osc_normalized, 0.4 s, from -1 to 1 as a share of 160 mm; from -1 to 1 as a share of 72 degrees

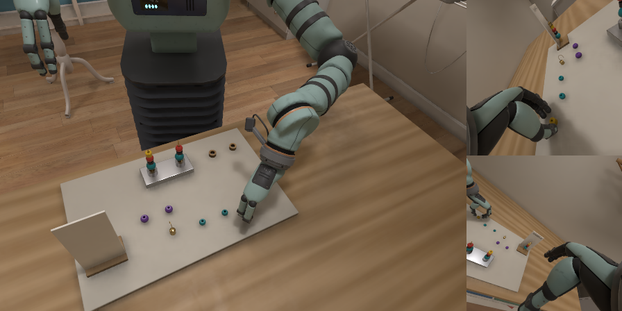R 435 -170 1135, 0 0 -100, 100 0 0, 81, tips 13 -10 103, 18 89 104, 3 90 105. L 603 146 883, 0 0 -100, -82 57 0, 19, tips 13 -24 104, 20 -56 105, 5 -55 105. Camera 895 31 1401, -63 14 -76, 13 99 8

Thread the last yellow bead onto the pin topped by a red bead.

[0.000, 0.000, 0.000, 0.000, 0.000, 0.000, -1.00, 0.000, 0.000, 0.000, 0.000, 0.000, 0.000, 0.000, 0.000, 0.000, 0.002, -0.001, -0.045, 0.000, 0.000, 0.000, 0.74, 0.001, -0.028, 0.003, 0.000, 0.024, 0.001, 0.001, 0.025, -0.002]
